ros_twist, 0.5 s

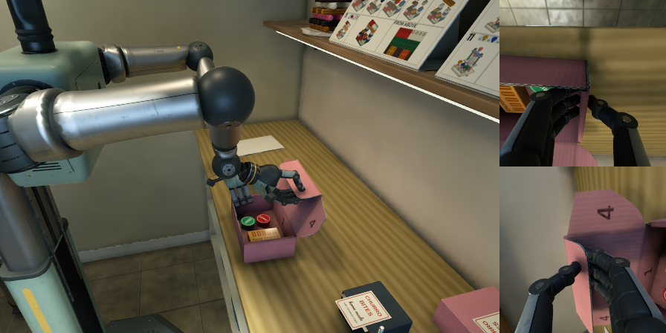R 643 -59 205, 88 0 -47, -47 0 -88, 0, tips 0 -11 144, 23 5 147, 0 6 146, -23 6 146. L 510 117 63, 25 0 -97, 0 100 0, 5, tips 0 12 144, 23 -10 146, 0 -10 145, -23 -10 146. Base. Camera 362 -781 730, 16 85 -50, 98 -19 0

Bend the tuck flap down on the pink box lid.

right_twist: {linear: {x: -0.023, y: 0.000, z: 0.034}, angular: {x: 0.00, y: 0.11, z: 0.00}}
right_gripper: {position: 0.000}
right_thumb: {thumb_x: 0.000, thumb_y: -0.036, thumb_z: 0.019}
right_index: {index_x: 0.000, index_y: 0.024, index_z: 0.013}
right_middle: {middle_x: 0.000, middle_y: 0.020, middle_z: 0.011}
right_ring: {ring_x: 0.000, ring_y: 0.017, ring_z: 0.010}
left_twist: {linear: {x: -0.001, y: 0.000, z: 0.002}, angular: {x: 0.00, y: 0.00, z: 0.00}}
left_gripper: {position: 0.000}
left_thumb: {thumb_x: 0.000, thumb_y: 0.024, thumb_z: 0.012}
left_index: {index_x: 0.000, index_y: -0.014, index_z: 0.006}
left_middle: {middle_x: 0.000, middle_y: -0.008, middle_z: 0.004}
left_ring: {ring_x: 0.000, ring_y: -0.014, ring_z: 0.006}
cmd_vel: {linear: {x: 0.000, y: 0.000}, angular: {z: 0.000}}
